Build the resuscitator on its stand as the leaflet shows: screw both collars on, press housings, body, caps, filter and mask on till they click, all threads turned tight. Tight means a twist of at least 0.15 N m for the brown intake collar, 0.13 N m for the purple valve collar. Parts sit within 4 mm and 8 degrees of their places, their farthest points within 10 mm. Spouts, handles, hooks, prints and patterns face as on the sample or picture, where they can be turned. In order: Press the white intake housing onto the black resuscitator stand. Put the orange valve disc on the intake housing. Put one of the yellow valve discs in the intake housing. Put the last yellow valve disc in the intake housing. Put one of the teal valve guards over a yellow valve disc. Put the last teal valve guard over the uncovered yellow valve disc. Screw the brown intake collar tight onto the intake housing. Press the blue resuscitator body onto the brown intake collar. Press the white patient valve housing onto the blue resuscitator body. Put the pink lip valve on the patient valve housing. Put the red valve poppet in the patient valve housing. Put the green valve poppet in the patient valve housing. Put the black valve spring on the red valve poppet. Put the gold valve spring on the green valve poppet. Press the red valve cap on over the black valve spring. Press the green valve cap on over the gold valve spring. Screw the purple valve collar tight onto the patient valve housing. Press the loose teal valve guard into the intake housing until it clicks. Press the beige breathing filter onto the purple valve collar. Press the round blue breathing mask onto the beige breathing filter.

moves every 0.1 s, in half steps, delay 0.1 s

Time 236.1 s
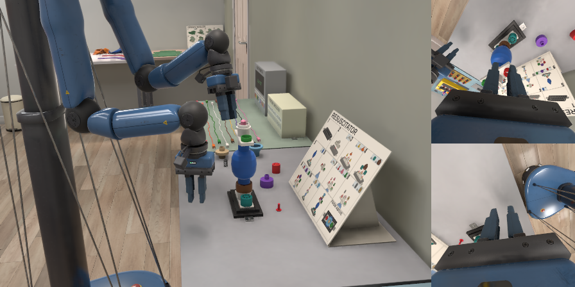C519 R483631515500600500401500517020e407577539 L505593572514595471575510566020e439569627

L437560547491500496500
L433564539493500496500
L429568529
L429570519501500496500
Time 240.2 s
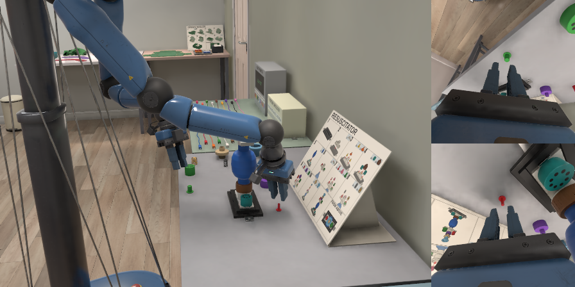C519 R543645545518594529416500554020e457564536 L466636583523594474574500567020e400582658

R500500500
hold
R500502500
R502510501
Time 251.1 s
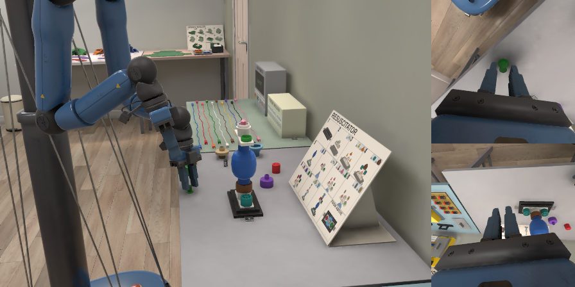C519 R471601518532594489482517597012e383580547 L474652579512598487574500567026e412582644

L500500500500500500500
hold
hold
L497500501500500500494
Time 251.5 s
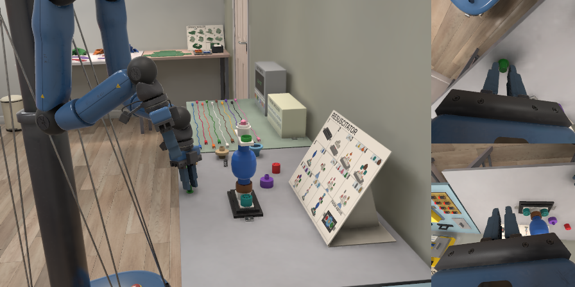C519 R471601518532594489482517597012e383580547 L474652579512598487574500567020e412582644

hold
L500500500500500500495
hold
L500500500500500500495
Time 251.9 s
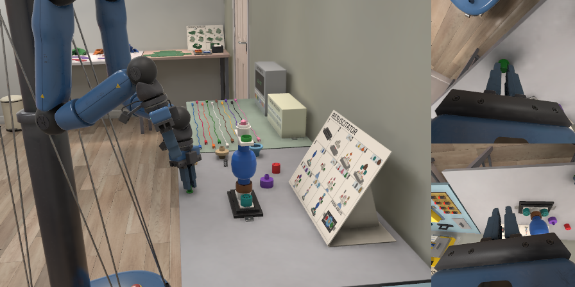C519 R471601518532594489482517597012e383580547 L474652579512598487574500567013e412582644

hold
L500500500
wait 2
L502480501
L504458501497500501500
L511438502490500500500
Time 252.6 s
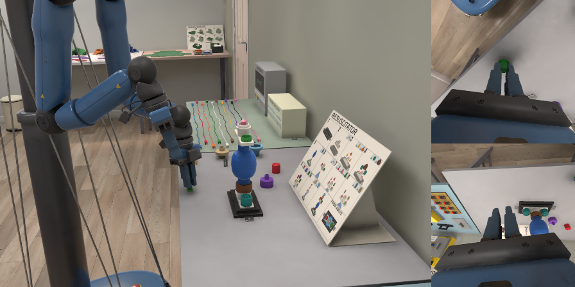C519 R471601518532594489482517597012e383580547 L474649580512598487574500567013e412582644

L519422508483500500500
L528408512476500500500
L533400512471502500500
L528394509471502500500
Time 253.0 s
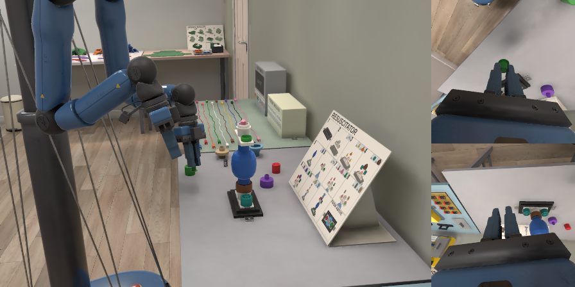C519 R471601518532594489482517597012e383580547 L479631581512595472574511566013e410582647

L522392503472502503500
L521392490478502504500
L523396477485502504500
L534408460496502502500
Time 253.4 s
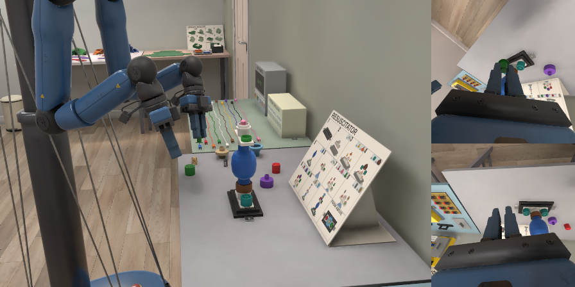C519 R471601518532594489482517597012e383580547 L484607581510589455575524562013e412582646

L547422445506500502500
L557436434513500502500
L562446431517500500500
L563454429521498497500
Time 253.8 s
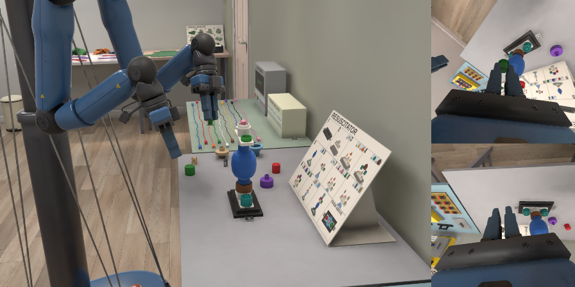C519 R471601518532594489482517597012e383580547 L495590568508591460575521563013e431578633

L565460428522498496500
L568468425524498497500
L567480427524498497500
L560502437519498496500
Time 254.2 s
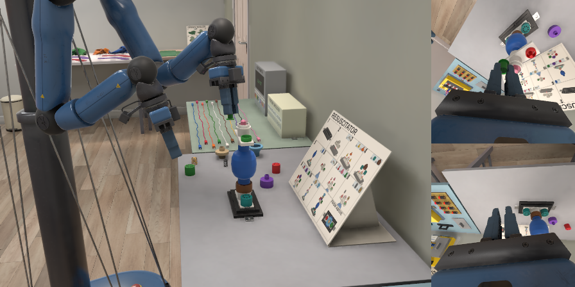C519 R471601518532594489482517597012e383580547 L510583552510597477574508567013e449565614

L549522449517500497500
L527534470
L510536492501500498500
L502524501
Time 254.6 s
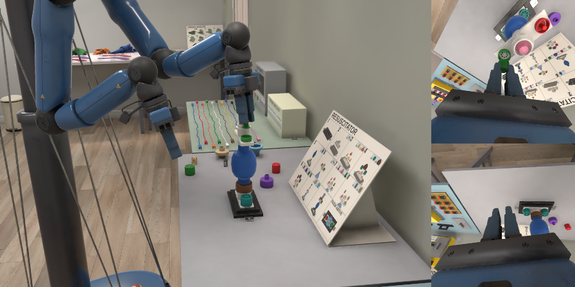C519 R471601518532594489482517597012e383580547 L518587542511599487574500567013e456553603

hold
L499500502
hold
L500502500
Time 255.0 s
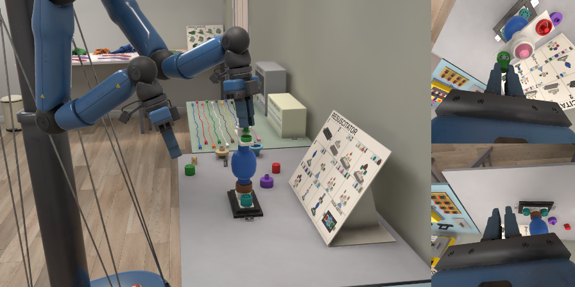C519 R471601518532594489482517597012e383580547 L518589543512598487574500567013e456554603

L500504500
L499506502
L499510502
L500514500
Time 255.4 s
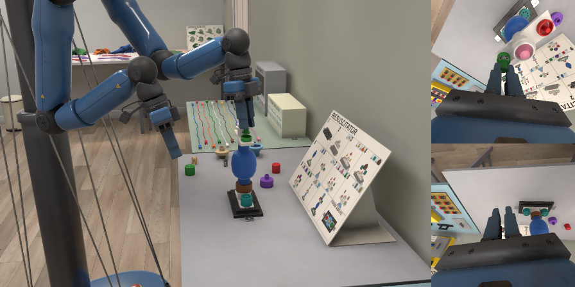C519 R471601518532594489482517597012e383580547 L518590543512598487574500567013e456554603

L500516500
L497516501
L498516499
L500514500
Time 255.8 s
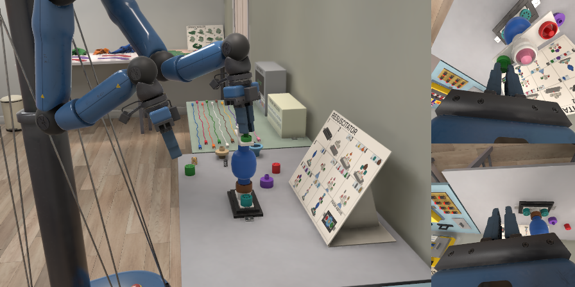C519 R471601518532594489482517597012e383580547 L518594543512598487574500567013e455555604

L499508502
hold
L500500500
hold
L500500500502500501510
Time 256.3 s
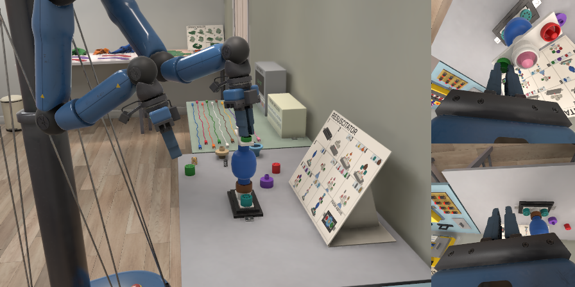C519 R471601518532594489482517597012e383580547 L518596543512598487574500567013e455556604

L500500500502500501506
hold
hold
L500496500
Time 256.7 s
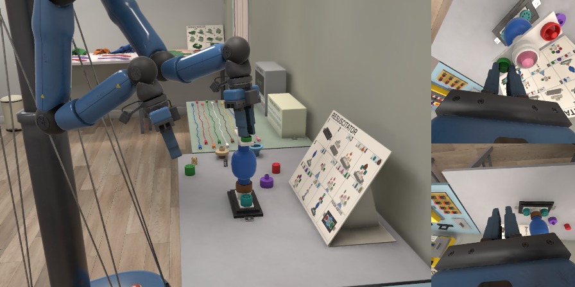C519 R471601518532594489482517597012e383580547 L518596543511599487574500567019e455555604

L503482502
L510468507499500497500
L533472522496498495500
L554486541494498494500
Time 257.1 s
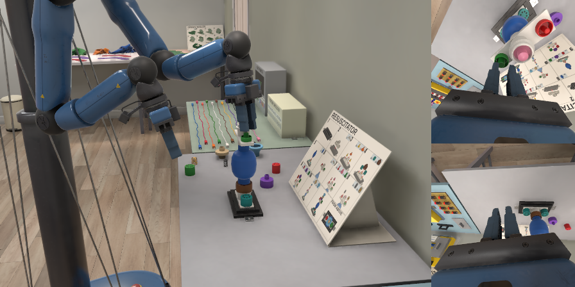C519 R471601518532594489482517597012e383580547 L520591544513598487574500567019e456555604

L556506564493500493500
L546526582493500493500
L522542589494500494500
L499550591496500495508
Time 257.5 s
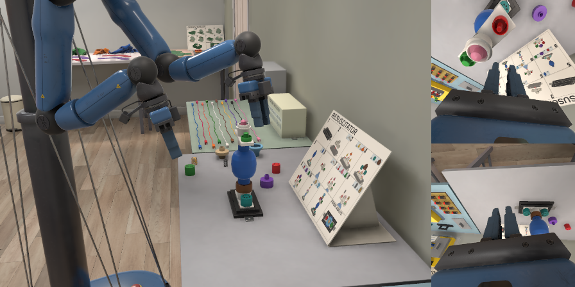C519 R471601518532594489482517597012e383580547 L531594559518597482573499568019e458558612

L483554590495500497500
L476554585
L473556586499500497500
L473556586499502497500
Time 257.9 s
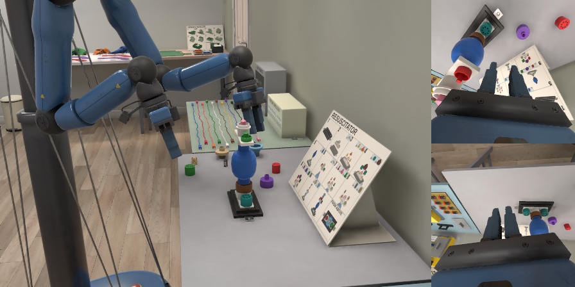C519 R471601518532594489482517597012e383580547 L527606579520596479573500568027e449569626

L471556586498502499500
L469556585498500499500
L466556583498500499500
L464554585498500499500
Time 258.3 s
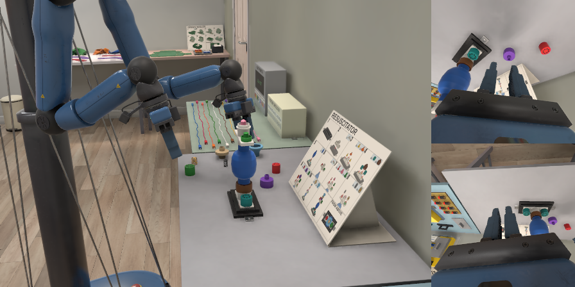C519 R471601518532594489482517597012e383580547 L521619598521595477574500567027e436577637

L464554585499500497500
L463554583499500497500
L461556582498500499500
L463556579
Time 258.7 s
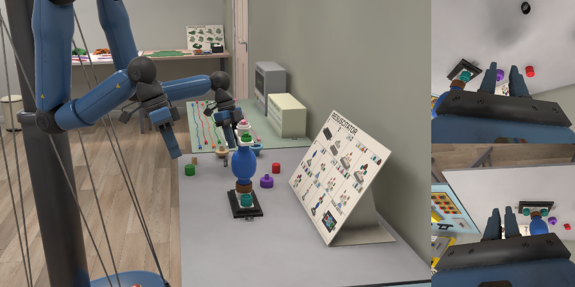C519 R471601518532594489482517597012e383580547 L512631617522594476574500567027e423581645

L467552570498498499500
L474548557
L483540539
L490530522
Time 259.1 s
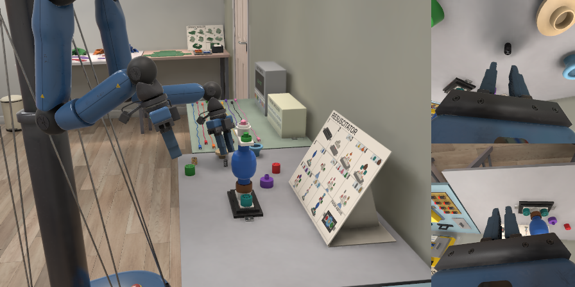C519 R471601518532594489482517597012e383580547 L506643631523594475574500568027e413582648

L496516509
L499506502
L500500500
hold
L500500500
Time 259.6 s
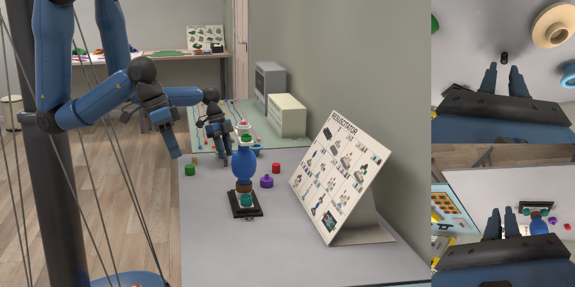C519 R471601518532594489482517597012e383580547 L505646633523594475574500568027e412582648

L500512500
L500522500
L500526500
L500524500
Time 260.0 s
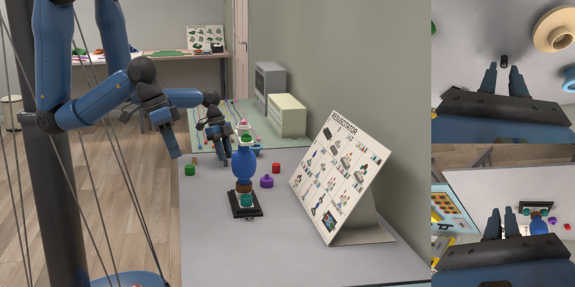C519 R471601518532594489482517597012e383580547 L505649633523594475574500568027e412582648

L500516500
hold
L500500500
L500500500500500500494
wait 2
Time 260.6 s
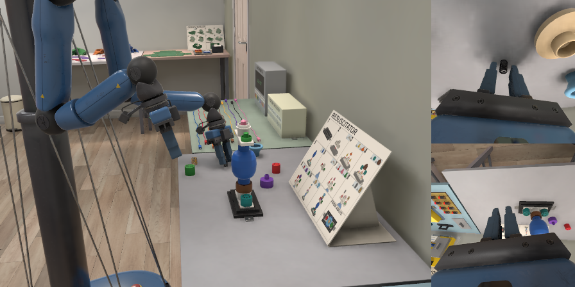C519 R471601518532594489482517597012e383580547 L505652633523594475574500568027e413582648

hold
hold
L500498500500500500494
hold
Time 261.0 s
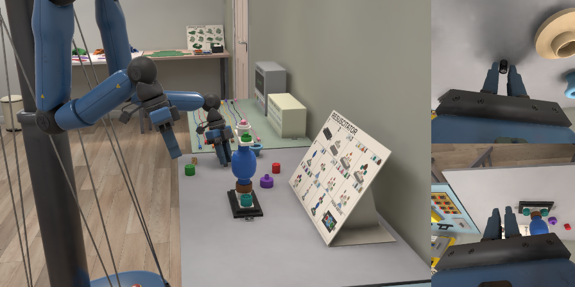C519 R471601518532594489482517597012e383580547 L505652633523594475574500568015e413582648

L500500500500500500495
hold
L500500500500500500495
L500498500500500500504
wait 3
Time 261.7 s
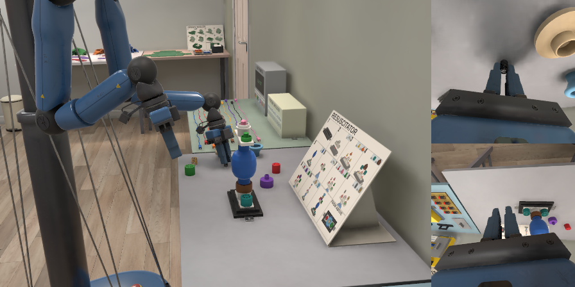C519 R471601518532594489482517597012e383580547 L505652633523594475574500568014e413582648

L499484494500502500500
L501466484501504498500
L505454467501508498500
L508444450500512500500
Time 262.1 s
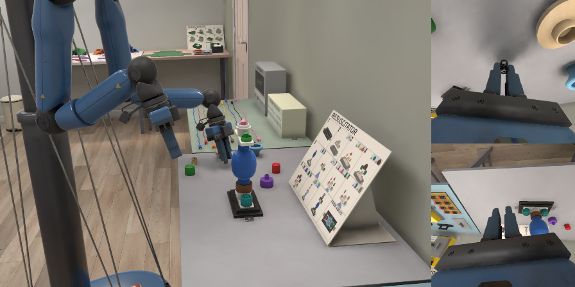C519 R471601518532594489482517597012e383580547 L505647631523594475575499566014e413582648

L510434435501514503500
L512428429501516503500
L512426426500518500500
L513424424500518500500
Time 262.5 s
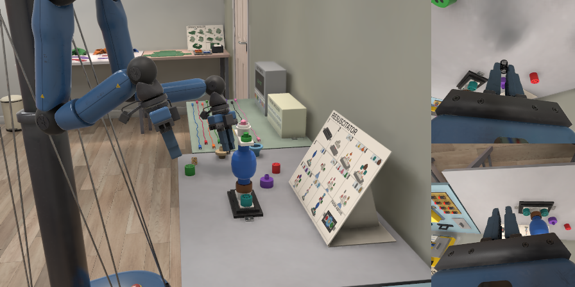C519 R471601518532594489482517597012e383580547 L508632616519594474582499557014e417582647

L512424426499518502500
L511424427499518502500
L512424429500516500500
L512422429500516500500
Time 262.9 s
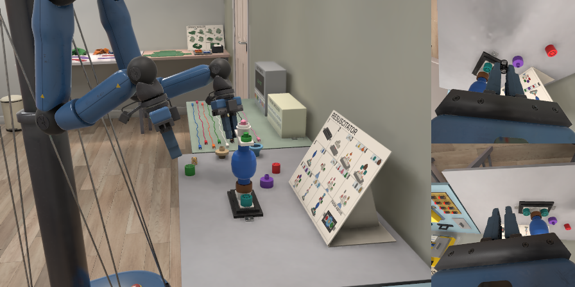C519 R471601518532594489482517597012e383580547 L510615600515595471589499545014e427580642

L512422429499518502500
L513424427499518502500
L513426424500516500500
L511432423498516499500
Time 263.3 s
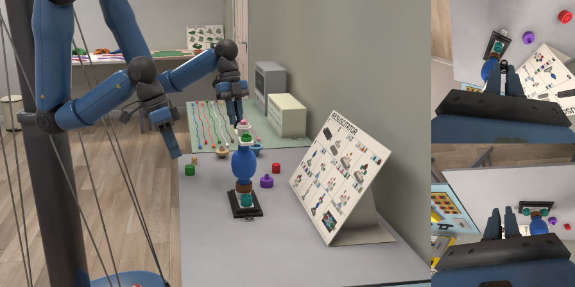C519 R471601518532594489482517597012e383580547 L513598583511595470594500533014e439576634

L511444427497516501500
L510458435497514501500
L506478451498508499500
L502494468498504499500
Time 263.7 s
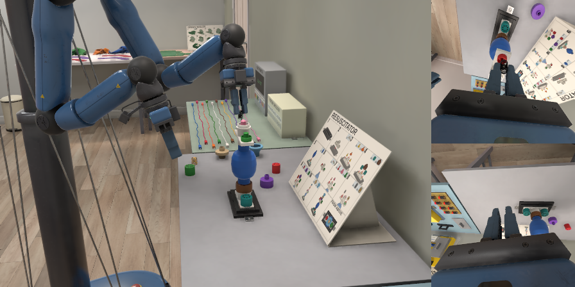C519 R471601518532594489482517597012e383580547 L516587568508594468597500523014e450569624

L500500486
L499500497
hold
hold
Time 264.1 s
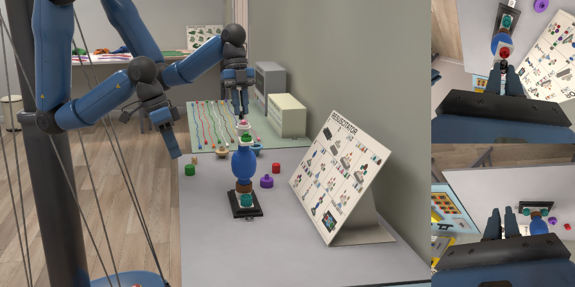C519 R471601518532594489482517597012e383580547 L516587565508594467598500522014e451567622

L500502500
L500506500
L498512499
L498516499
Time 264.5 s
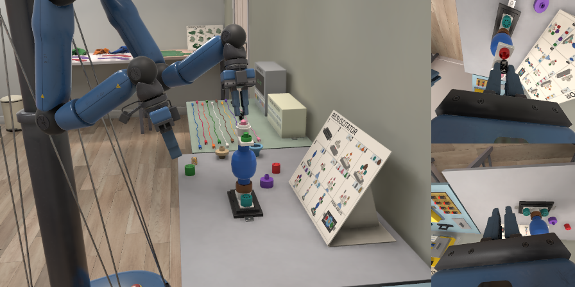C519 R471601518532594489482517597012e383580547 L516588565508594467598500522014e450568622

L499516502
L499516502
L500516500
L500516500
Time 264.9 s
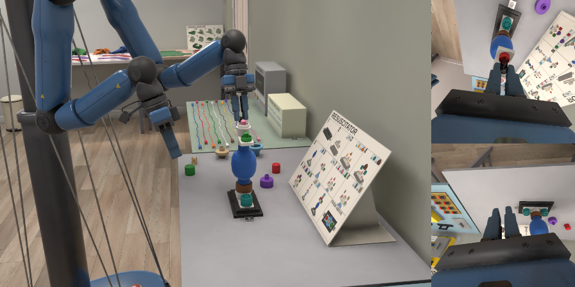C519 R471601518532594489482517597012e383580547 L516592565508594467598500522014e449568623

L500516500
L500514500
L500510500
hold
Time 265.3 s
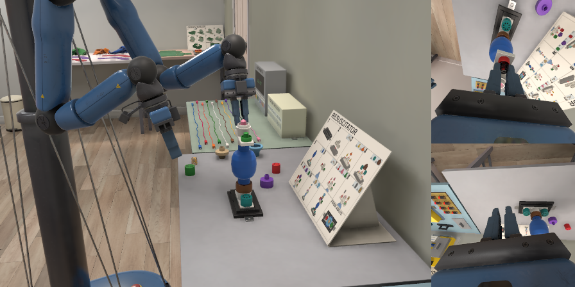C519 R471601518532594489482517597012e383580547 L516595565508594467598500522014e448569623

hold
L500500500500502500510
L500500500500502500506
L500500500500500500500
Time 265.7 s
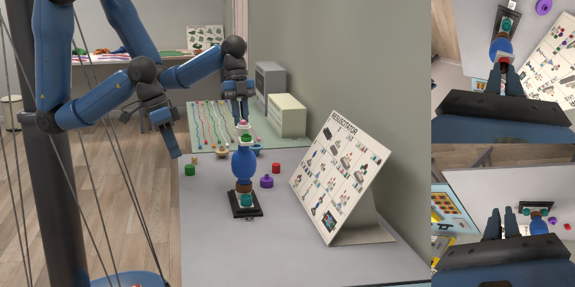C519 R471601518532594489482517597012e383580547 L516595565508594467598500521014e448569624

hold
L500498500
L499490502
L499482502
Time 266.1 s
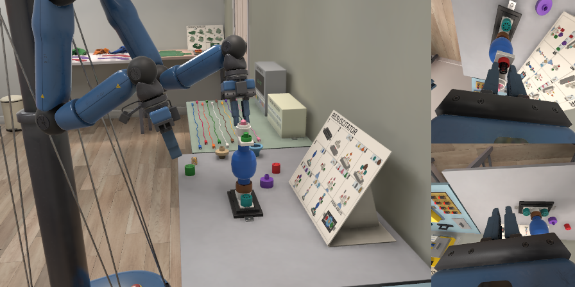C519 R471601518532594489482517597012e383580547 L516595565508594467598500521020e448569624

L498478506
L495476514502498501500
L486492539503494502500
L476514564507490504500
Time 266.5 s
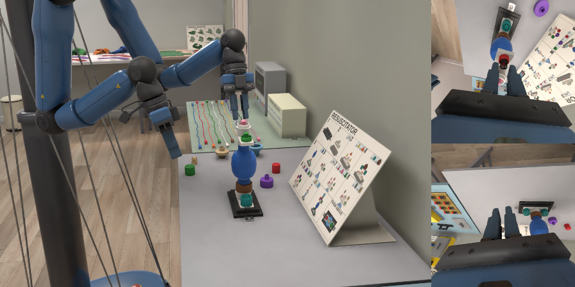C519 R471601518532594489482517597012e383580547 L515590567508594468597500523020e449569624

L468534580507486507500
L463544583507486507500
L460552584510486507500
L456556579512484508514
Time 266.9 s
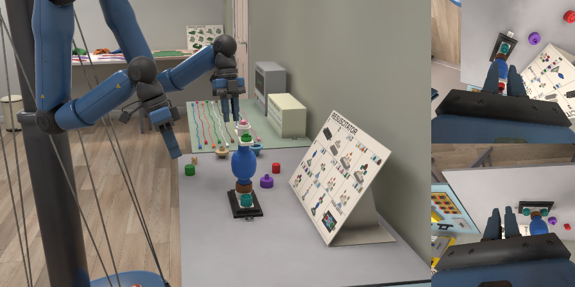C519 R471601518532594489482517597012e383580547 L508599585506596473595503532020e441575632

L454560575512484508500
L455562573510486507500
L455562573510486507500
L455562573511484505500
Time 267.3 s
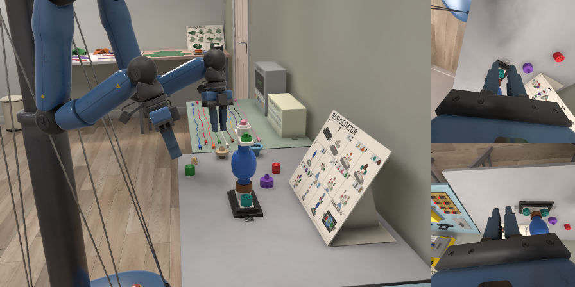C519 R471601518532594489482517597012e383580547 L498612602503598482590505543024e427580640

L455562573509484504500
L458560573509486504500
L458560573509486504500
L457562575511484502500
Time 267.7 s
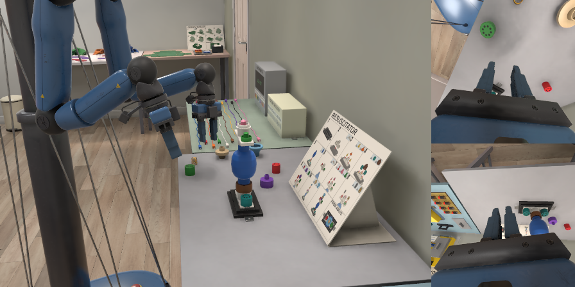C519 R471601518532594489482517597012e383580547 L488626618502599489584505554034e413582647

L457562575511484502500
L458558573511486502500
L463552565509488501500
L470546552509490501500
